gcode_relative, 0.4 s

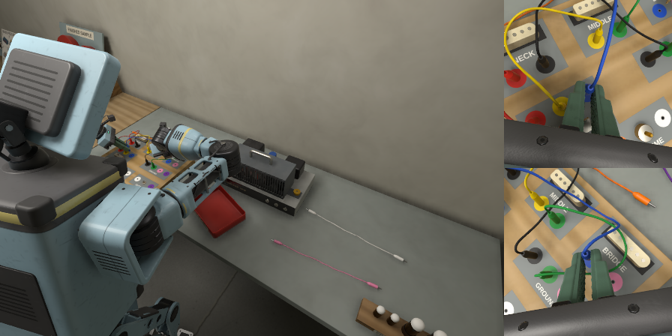R 562 6 85, 44 38 -82, 64 -77 -2, 9. L 566 213 80, 30 -50 -81, -86 -52 -1, 9. Base. Camera -222 -585 864, 70 17 -70, 23 -97 -1

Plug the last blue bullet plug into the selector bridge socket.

T1 G91 G1 X0.5 Y-1.8 Z-13.4 A-0.7 B0.4 C0.0 S0.0
T2 G91 G1 X-2.5 Y-1.5 Z-11.2 A-0.3 B-0.5 C0.0 S0.3
